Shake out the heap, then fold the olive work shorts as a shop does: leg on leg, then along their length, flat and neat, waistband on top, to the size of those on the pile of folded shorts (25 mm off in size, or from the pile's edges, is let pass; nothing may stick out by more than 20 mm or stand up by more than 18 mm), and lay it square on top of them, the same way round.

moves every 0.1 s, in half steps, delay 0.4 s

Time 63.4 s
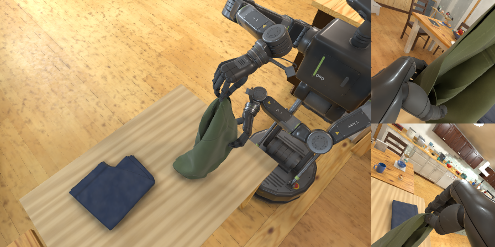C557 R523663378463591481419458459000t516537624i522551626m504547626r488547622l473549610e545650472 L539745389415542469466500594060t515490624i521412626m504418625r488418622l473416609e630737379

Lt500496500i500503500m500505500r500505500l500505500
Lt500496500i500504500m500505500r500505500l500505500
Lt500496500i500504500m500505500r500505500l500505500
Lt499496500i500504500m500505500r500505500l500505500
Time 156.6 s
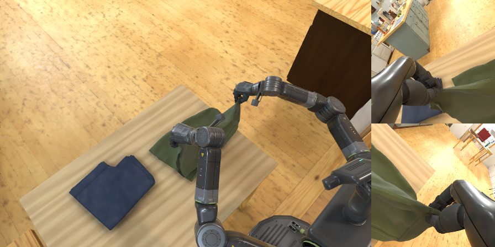C557 R559761447491599506420489559000t514538624i521549625m505548625r487547622l472549609e656744422 L491731377488599508580515442000t515456624i522448626m504449624r487453622l472451609e513724288

R523498475 L523498475e496496481 B515500500
R521498476 L521498476 B514500500
R520496479 L520496479 B514500499
R517496481 L519496480 B512500499
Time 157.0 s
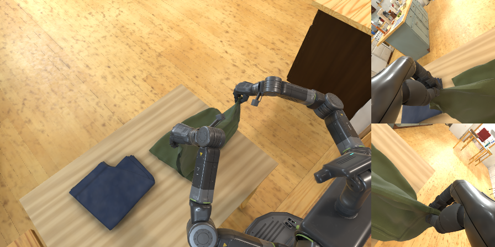C557 R558761447491599506420489559000t514538624i521549625m505548625r487547622l472549609e656745428 L491730377488599508580515442000t515456624i522448626m504449624r487453622l472451609e507725289

R516496484 L516498484 B511500500
R514498485 L513498483 B509500501
R513496486 L513496486 B508500500
R509498488 L509498488 B506500500
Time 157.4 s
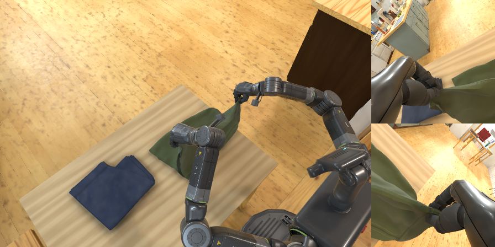C557 R559761447491599506420489560000t514538624i521549625m505548625r487547622l472549609e656745432 L491730377488599508580515442000t515456624i522448626m504449624r487453622l472451609e502724290

R507496492 L509496492 B505500500
R504498495
L502496496
hold
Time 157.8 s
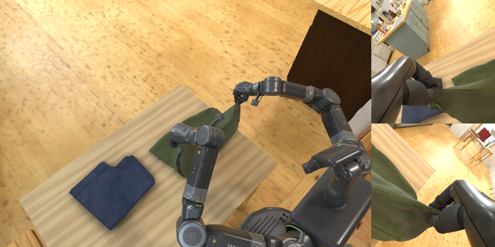C557 R559761447491599506420489560000t514538624i521549625m505548625r487547622l472549609e655746435 L491730377488599508580515442000t515456624i522448626m504449624r487453622l472451609e500724291

hold
R502498499
hold
hold
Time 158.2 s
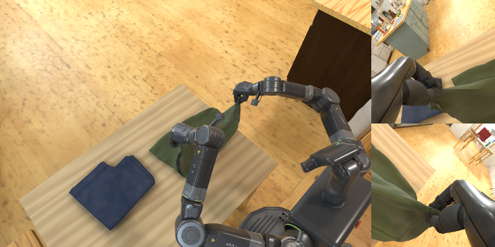C557 R558761447491599506420490559000t514538624i521549625m505548625r487547622l472549609e655746435 L491730377488599508580514442000t515456624i522448626m504449624r487453622l472451609e499724291

hold
hold
hold
hold
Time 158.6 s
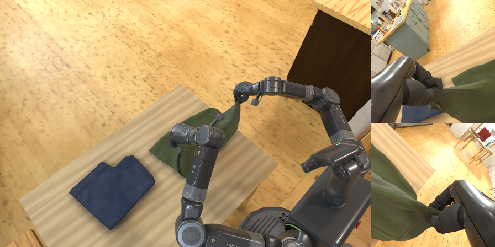C557 R559761447491599506420490559000t514538624i521549625m505548625r487547622l472549609e655746435 L491730377488599508580514442000t515456624i522448626m504449624r487453622l472451609e499724291

R502496496 L509494492
R504496495 L517490486501500502500
R508494493 L525488479
R509494492 L528488477502500503500
R509494492 L529488479
